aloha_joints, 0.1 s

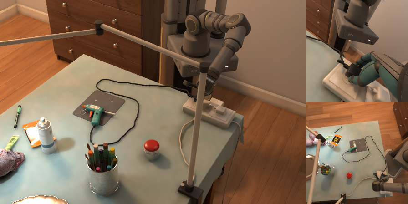R joints -29 66 -63 91 -133 -102 0, 376 -84 71, -19 -19 -96, -72 69 0, 29, tips 11 18 104, 19 59 105, 3 61 105. Torso joints 502. Camera 1631 -621 1188, -74 19 -65, 23 97 2
[-0.497, 1.150, -1.103, 1.584, -2.321, -1.777, 0.009, 0.36, 0.011, 0.018, 0.104, 0.019, 0.059, 0.105, 0.003, 0.061, 0.105, 0.502]

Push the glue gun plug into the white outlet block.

[-0.491, 1.163, -1.092, 1.581, -2.309, -1.766, 0.009, 0.18, 0.019, 0.065, 0.076, 0.016, 0.025, 0.088, 0.004, 0.043, 0.097, 0.502]
